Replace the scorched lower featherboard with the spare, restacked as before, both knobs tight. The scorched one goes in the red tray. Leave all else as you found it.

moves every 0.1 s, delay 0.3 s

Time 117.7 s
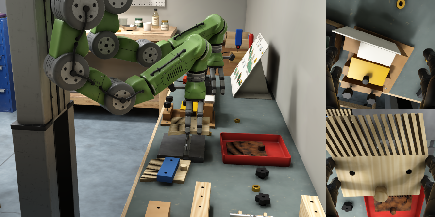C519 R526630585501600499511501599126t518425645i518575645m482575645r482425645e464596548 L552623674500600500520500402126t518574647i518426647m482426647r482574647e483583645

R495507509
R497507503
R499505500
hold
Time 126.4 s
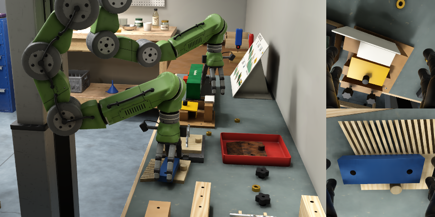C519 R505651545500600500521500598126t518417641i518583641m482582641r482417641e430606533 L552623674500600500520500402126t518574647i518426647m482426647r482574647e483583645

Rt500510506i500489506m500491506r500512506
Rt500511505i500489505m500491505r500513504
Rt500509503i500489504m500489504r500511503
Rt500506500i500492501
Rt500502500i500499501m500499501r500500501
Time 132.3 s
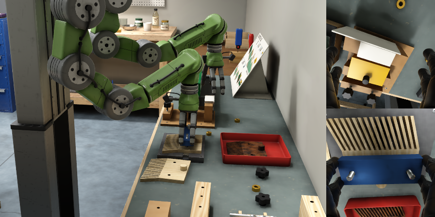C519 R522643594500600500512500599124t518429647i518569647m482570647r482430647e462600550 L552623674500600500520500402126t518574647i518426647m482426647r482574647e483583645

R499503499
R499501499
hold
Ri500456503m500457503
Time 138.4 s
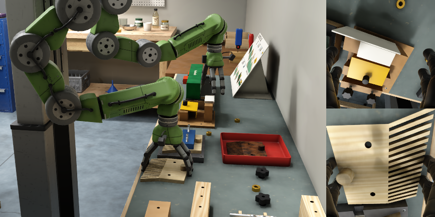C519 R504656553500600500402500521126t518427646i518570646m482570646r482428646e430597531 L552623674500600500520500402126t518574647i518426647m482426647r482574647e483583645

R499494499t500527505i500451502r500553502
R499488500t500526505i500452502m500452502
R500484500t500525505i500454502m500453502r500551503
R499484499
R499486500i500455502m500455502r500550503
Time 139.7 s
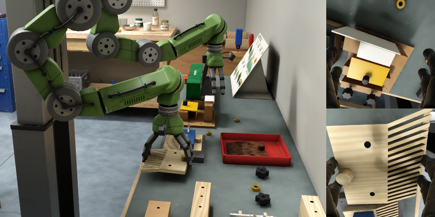C519 R504648552500600500402500521124t518428646i518568647m482568647r482429646e430594532 L552623674500600500520500402126t518574647i518426647m482426647r482574647e483583645

R499473500
R499470501
R502472509500499500500
R506478519500498500500
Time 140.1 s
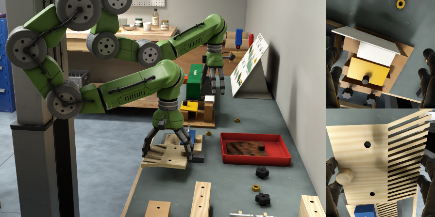C519 R504642553500600500402500521124t518428646i518568647m482568647r482429646e431593532 L552623674500600500520500402126t518574647i518426647m482426647r482574647e483583645

R511485533499497500500
R515490544500497500500
R516495547500497500500
R515498545501497500500
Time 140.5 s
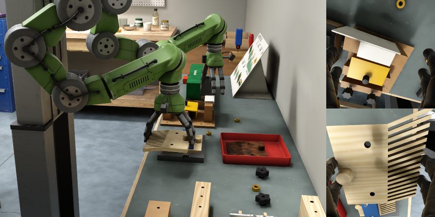C519 R505632557500600500402500520124t518428646i518568647m482568647r482429646e434588532 L551623674500600500520500402126t518574647i518426647m482426647r482574647e483583645

R513499542501498500500
R512500537501498500500
R510502531501498499500
R508503526501498499500
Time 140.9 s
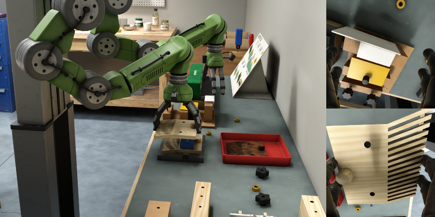C519 R513630578500600499401500515124t518428646i518568647m482568647r482429646e448588538 L552623674500600500520500402126t518574647i518426647m482426647r482574647e483583645

R506506520
R505508515501499500500
R502509508
R500507502
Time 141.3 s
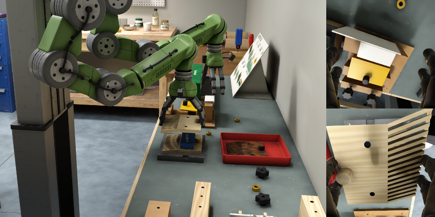C519 R517631592500600499401500512124t518428646i518568647m482568647r482429646e457588546 L552623674500600500520500402126t518574647i518426647m482426647r482574647e483583645

R499504499501500499500
hold
hold
hold
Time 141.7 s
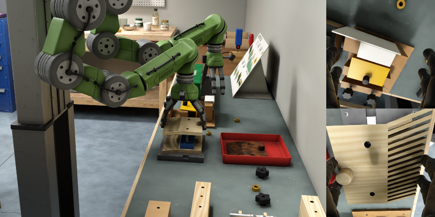C519 R518635595499600499401500512124t518428646i518568647m482568647r482429646e460590549 L552623674500600500520500402126t518574647i518426647m482426647r482574647e483583645

R499500499
R499501498
R499502498
R499502499
R499503499
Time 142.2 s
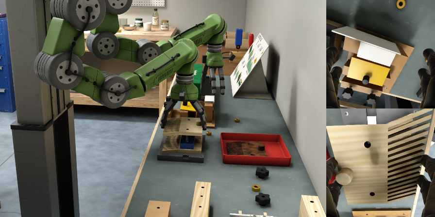C519 R518635595500600500401500512124t518428646i518568647m482568647r482429646e459591548 L552623674500600500520500402126t518574647i518426647m482426647r482574647e483583645

R499504499
R499505499
R499504499
R499504499
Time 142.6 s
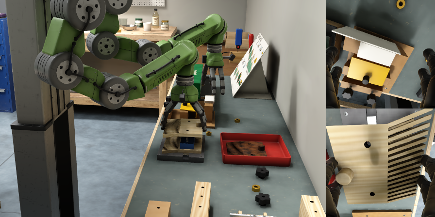C519 R518636595500600500401500512124t518428646i518568647m482568647r482429646e459592548 L552623674500600500520500402126t518574647i518426647m482426647r482574647e483583645

R499505499i500458503m500457503r500551503
R499505499
R499505499
R499504500
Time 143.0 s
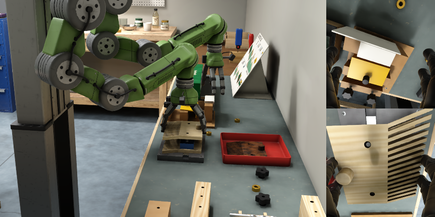C519 R518639595500600500401500512124t518428646i518568647m482568647r482429646e459593548 L552623674500600500520500402126t518574647i518426647m482426647r482574647e483583645

R499505499
R499505499
R499505499
R499503499
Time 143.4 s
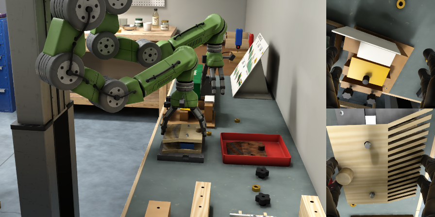C519 R518641595500600500401500512124t518428646i518568647m482568647r482429646e459594548 L552623674500600500520500402126t518574647i518426647m482426647r482574647e483583645

hold
hold
R499501499t500512503i500479504m500478504r500526505
Rt500501500i500500501m500500501r500500501
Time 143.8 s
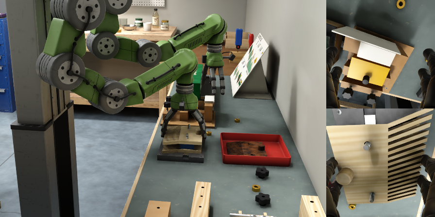C519 R518643595500600500401500512124t518428646i518568647m482568647r482429646e459595548 L552623674500600500520500402126t518574647i518426647m482426647r482574647e483583645

Rt500499500i500501500m500501500r500499500
Rt500498500i500501500m500501500r500499500
Rt500498500i500501500m500501500r500499500
Rt500498500i500501500m500501500r500498500
Rt500493497i500509497m500509497r500492497
Rt500494497i500508496m500508496
Ri500507496r500495497
Rt500499499m500503498r500499499
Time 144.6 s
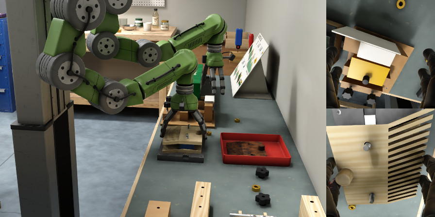C519 R518644594500600500401500512126t518424646i518572647m482572647r482425646e459595548 L552623674500600500520500402126t518574647i518426647m482426647r482574647e483583645

hold
hold
hold
hold
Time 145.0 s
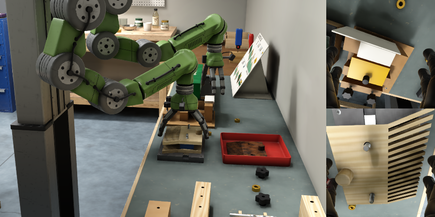C519 R518644594500600500401500512126t518419643i518580643m482580643r482419643e459595548 L552623674500600500520500402126t518574647i518426647m482426647r482574647e483583645

R499496499
R499489499
R499483499
R498480499500501500500
R498481500
R499485500
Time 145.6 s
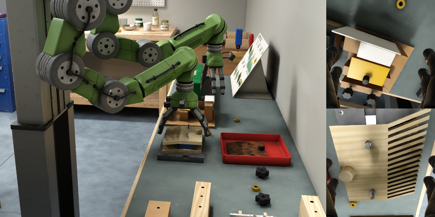C519 R518640595500600500401500512126t518419643i518581643m482580643r482419643e459594548 L552623674500600500520500402126t518574647i518426647m482426647r482574647e483583645

R499491499
R499496499
hold
hold
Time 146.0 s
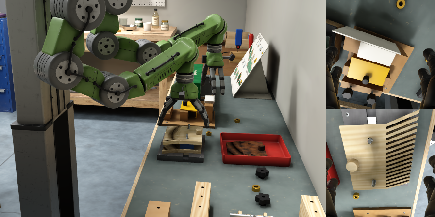C519 R518633595500600500401500512126t518419643i518581643m482580643r482419643e459591548 L552623674500600500520500402126t518574647i518426647m482426647r482574647e483583645

hold
R503495492500499500500t500508504i500496503m500495503r500506504
R507490485500498500500t500514504i500490504m500489504r500512504
R511491478500497500500t500513503i500489503m500488503r500513503
R514494473500497500500t500507501i500489502m500490502r500513501
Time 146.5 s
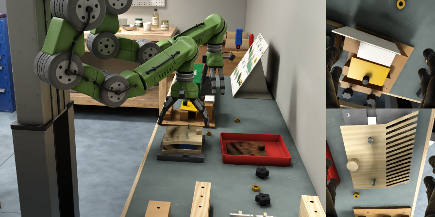C519 R518633595500600500401500512126t518419643i518581643m482580643r482419643e460590548 L552623674500600500520500402126t518574647i518426647m482426647r482574647e483583645

R515497470500497500500t500501500i500490501m500490500r500511500
R515499470500497500500i500488500m500488500r500512500
R515499471500497500500t500502500i500488500m500488500r500512500
R515500471499497499500t500508500i500488500m500488500r500512500
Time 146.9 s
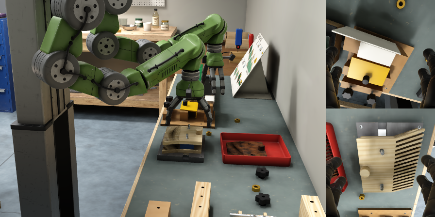C519 R522630588500600500400500509122t518432647i518571646m482570646r482431647e460588546 L552623674500600500520500402126t518574647i518426647m482426647r482574647e483583645

R516500471499497499500t500511500i500488500m500488500r500512500
R516500471500497500500t500511500i500488500m500488500r500512500
R515500470500497500500t500509500i500488500m500488500r500512500
R515500470499497499500t500509500i500488500m500488500r500512500
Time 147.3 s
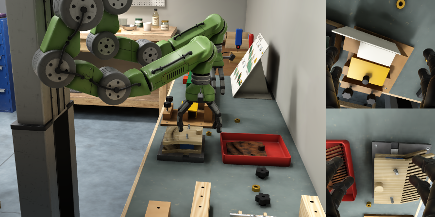C519 R530630574500600500400500504104t518435647i518555646m482555647r482447647e462587544 L552623674500600500520500402126t518574647i518426647m482426647r482574647e483583645

R515500470499497499500t500509500i500488500m500488500r500512500
R515500471500497499500t500510500i500488500m500488500r500511500e510494494
R516500471500497499500t500510500i500494500m500495500r500505500
R515500471499497500500t500510500i500495500m500495500r500504500
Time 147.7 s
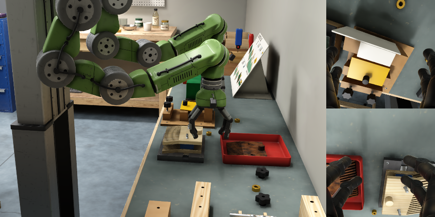C519 R538630561500600500400500499076t518449647i518541647m482540647r482461647e465585541 L552623674500600500520500402126t518574647i518426647m482426647r482574647e483583645

R515501471499497500500t500512500i500496500m500497500
R516500471500497499500t500505500i500499500m500498500
R515500470500497499500t500507498i500487497m500487497r500513497
R515500470500497499500t500503500i500499500m500499500r500501500
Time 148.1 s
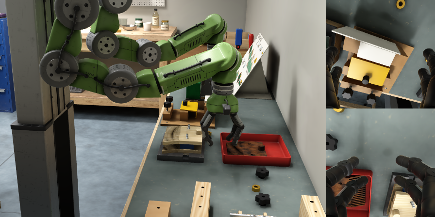C519 R545630549499600500400499495054t518461647i518531647m482531647r482470647e470583539 L552623674500600500520500402126t518574647i518426647m482426647r482574647e483582645

R515500471499497499500t500505499i500494499m500494499r500505499
R515500471499497499500t500502500i500505501m500505501r500494501
R515500471500497500500
R515500471500497500500t500500501
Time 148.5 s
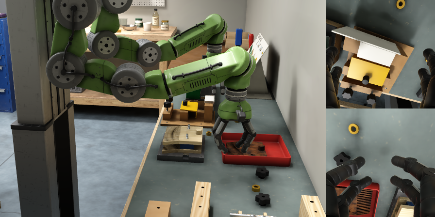C519 R552631536500600501401500490037t518470646i518523645m482523645r482478645e476582535 L552623674500600500520500402126t518574647i518426647m482426647r482574647e483582645

R515501471499497499500
R515503471499497499500
R515505472500497499500
R514508473500497499500
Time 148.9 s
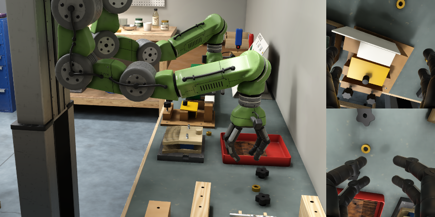C519 R559631524499600501401499485039t518472646i518527646m482527646r482473646e484579531 L552623674500600500520500402126t518574647i518426647m482426647r482574647e483582645

R511515478500497499500
R507520485500497499500
R503519493
R500515498
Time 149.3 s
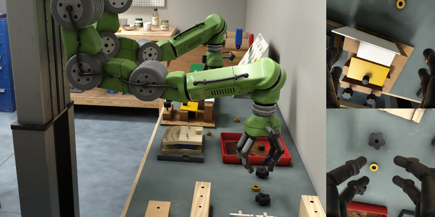C519 R566634512499600500402499481040t518472647i518528646m482527646r482472646e491577526 L552623674500600500520500402126t518574647i518426647m482426647r482574647e483582645

R499508500
hold
hold
hold
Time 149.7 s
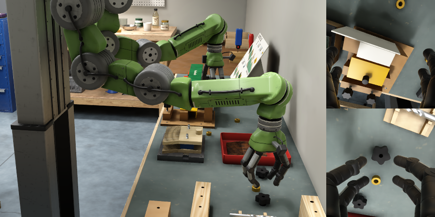C519 R569642508499600501402500478040t518472647i518528646m482527646r482472646e493580524 L552623673500600500520500402126t518574647i518426647m482426647r482574647e483582645

hold
R498507500
R497515500
R498520500499501500500
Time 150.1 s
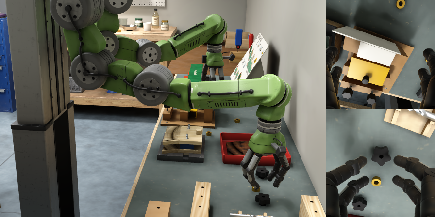C519 R569642508500600500402500478040t518472647i518528646m482527646r482472646e493580524 L552623674500600500520500402126t518574647i518426647m482426647r482574647e483582645

R499520500
R499517500
R498512500
R498506500
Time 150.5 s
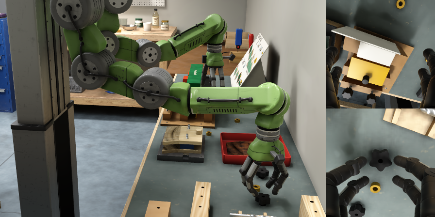C519 R568649508500600500402500479040t518472647i518528646m482527646r482472646e493582524 L552623673500600500520500402126t518574647i518426647m482426647r482574647e483582645

hold
hold
Rt500504499i500498500m500498500r500502500
Rt500509499i500492500m500492500r500508500
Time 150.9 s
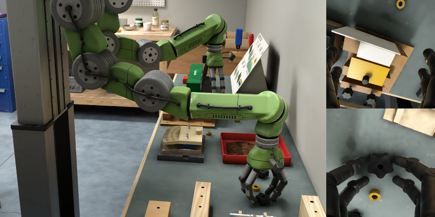C519 R568654508500600500402500479040t518472647i518528646m482527646r482472646e493584524 L552623673500600500520500402126t518574647i518426647m482426647r482574647e483582645

Rt500506500i500495500m500495500r500505500
Rt500507498i500489497m500489497r500511497
Rt500517493i500475490m500475490r500525490
Rt500520492i500471488m500472488r500528488
R499498500t500515494i500479492m500485494r500515494
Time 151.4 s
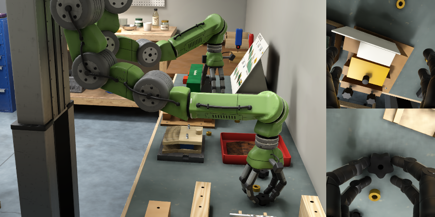C519 R568654508500600500402500479029t518478646i518523646m482522646r482477646e493584524 L552623673500600500520500402126t518574647i518426647m482426647r482574647e483582645

R499491500t500517494i500478492m500492498r500508498
R499483499i500477491m500492497r500508497
R499478500t500518494i500476491m500491496r500510496
R499475500501499500500i500475490
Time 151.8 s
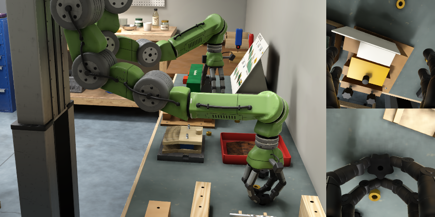C519 R568654508500600500402500479023t518480645i518520645m482506640r482494640e493584524 L552623673500600500520500402126t518574647i518426647m482426647r482574647e483582645

R498473501500496500500t500517493
R497473503500491500500
R493472512500482500500t500518492i500474489m500490495r500510495
R487472523500474501500i500473488m500488494r500511494
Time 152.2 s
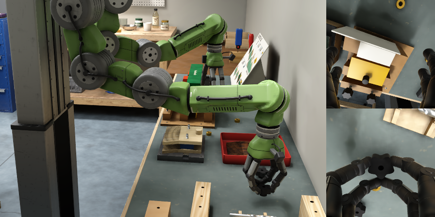C519 R568645508500600500402500478023t518481646i518521646m482506641r482494641e492582524 L552623673500600500520500402126t518574647i518426647m482426647r482574647e483582645

R481479535500468501500t500519492i500472488r500512494
R477487543500465501500
R475493547500464501500t500518492i500473488m500489494r500511494
R475497547501464501500
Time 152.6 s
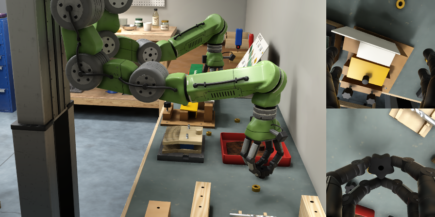C519 R566633513501600500411500455023t518481646i518521646m482506641r482494641e489578527 L552623673500600500520500402126t518574647i518426647m482426647r482574647e483582645

R475499547501464501500t500517493i500474489m500490495r500510495
R475499547500463501500
R475499547500464501500e481503513
R474500547501464501500e483508511 Le501500500
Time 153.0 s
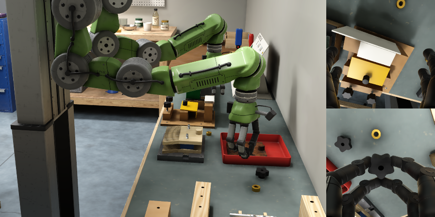C519 R556629532501600500445500416023t518481646i518520646m482506641r482494641e479577534 L551623674500600500520500402126t518574647i518426647m482426647r482574647e483582645

R474500547501464501500
R475499548501464501500
R475499547501464501500
R474499546501464500500
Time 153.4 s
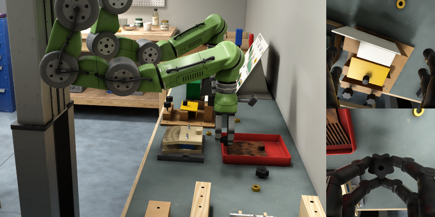C519 R545629552500600499496499400023t518481646i518521646m482506641r482494641e470579540 L552623674500600500520500402126t518574647i518426647m482426647r482574647e483582645

R476499544501466500500
R478499541501469501500
R480500536500472501500
R482500532501474500500
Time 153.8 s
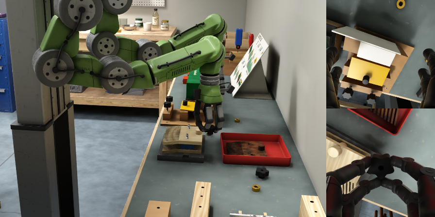C519 R535629572500600500548499412023t518481646i518521646m482506641r482494641e464578544 L552623674500600500520500402126t518574647i518426647m482426647r482574647e483582645

R484501528501478500500
R486503524501481500500
R489505518501485500500
R491506514501488500500
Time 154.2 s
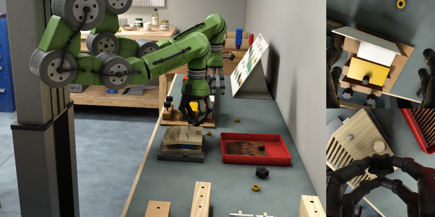C519 R526629589500600499580499440023t518481646i518521646m482506641r482494641e462577547 L552623674500600500520500402126t518574647i518426647m482426647r482574647e483582645

R494506508500492500500
R497506503500495500500
hold
R499501499501499500500
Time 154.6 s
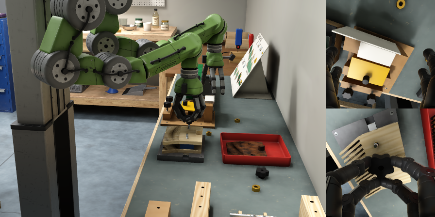C519 R522631598500600500592500461023t518481646i518520646m482506641r482494641e461577550 L552623674500600500520500402126t518574647i518426647m482426647r482574647e483582645

R499500499
hold
hold
R500499501
